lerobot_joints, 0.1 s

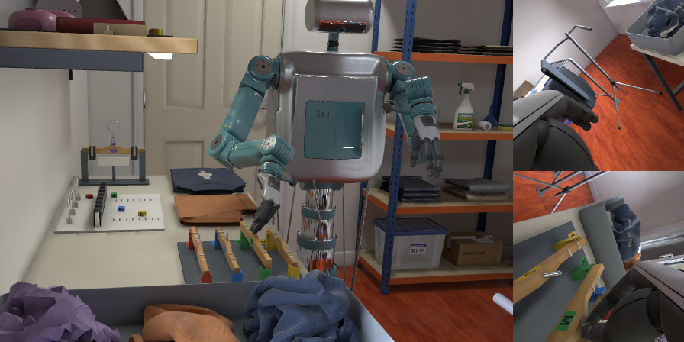R joints 34 26 -29 90 -1 -76 13, 572 -325 113, 5 -47 -88, 100 8 2, 0, tips 16 39 125, 16 55 126, 7 44 68. L joints 47 4 -25 103 6 -106 26, 545 118 266, 0 0 -100, -100 0 0, 96, tips 15 12 123, 21 -106 124, 4 -106 125. Torso joints 375. Base. Camera 1902 -547 548, -96 16 -21, 15 99 4
{"right_j1.pos": 33.6, "right_j2.pos": 26.4, "right_j3.pos": -28.7, "right_j4.pos": 90.2, "right_j5.pos": -0.5, "right_j6.pos": -75.9, "right_j7.pos": 12.6, "right_grip.pos": 0, "right_thumb_x.pos": 15.6, "right_thumb_y.pos": 39.3, "right_thumb_z.pos": 124.5, "right_index_x.pos": 16.1, "right_index_y.pos": 54.9, "right_index_z.pos": 125.7, "right_middle_x.pos": 6.8, "right_middle_y.pos": 43.7, "right_middle_z.pos": 67.6, "left_j1.pos": 47.2, "left_j2.pos": 4.2, "left_j3.pos": -24.5, "left_j4.pos": 102.9, "left_j5.pos": 6.5, "left_j6.pos": -106.3, "left_j7.pos": 25.9, "left_grip.pos": 100, "left_thumb_x.pos": 15.1, "left_thumb_y.pos": 12.0, "left_thumb_z.pos": 123.1, "left_index_x.pos": 21.2, "left_index_y.pos": -105.6, "left_index_z.pos": 124.2, "left_middle_x.pos": 4.1, "left_middle_y.pos": -106.2, "left_middle_z.pos": 125.3, "t1.pos": 374.7, "forward.pos": 0.0, "left.pos": 0.0, "turn_left.pos": 0.0}

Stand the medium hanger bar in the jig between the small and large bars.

{"right_j1.pos": 33.7, "right_j2.pos": 26.2, "right_j3.pos": -28.8, "right_j4.pos": 90.2, "right_j5.pos": -1.2, "right_j6.pos": -76.0, "right_j7.pos": 12.9, "right_grip.pos": 1, "right_thumb_x.pos": 16.1, "right_thumb_y.pos": 43.9, "right_thumb_z.pos": 123.0, "right_index_x.pos": 17.0, "right_index_y.pos": 50.4, "right_index_z.pos": 124.3, "right_middle_x.pos": 6.8, "right_middle_y.pos": 43.8, "right_middle_z.pos": 67.2, "left_j1.pos": 47.2, "left_j2.pos": 4.2, "left_j3.pos": -24.5, "left_j4.pos": 102.9, "left_j5.pos": 6.5, "left_j6.pos": -106.3, "left_j7.pos": 25.9, "left_grip.pos": 100, "left_thumb_x.pos": 15.1, "left_thumb_y.pos": 12.0, "left_thumb_z.pos": 123.1, "left_index_x.pos": 21.2, "left_index_y.pos": -105.6, "left_index_z.pos": 124.2, "left_middle_x.pos": 4.1, "left_middle_y.pos": -106.2, "left_middle_z.pos": 125.3, "t1.pos": 374.7, "forward.pos": 0.0, "left.pos": 0.0, "turn_left.pos": 0.0}
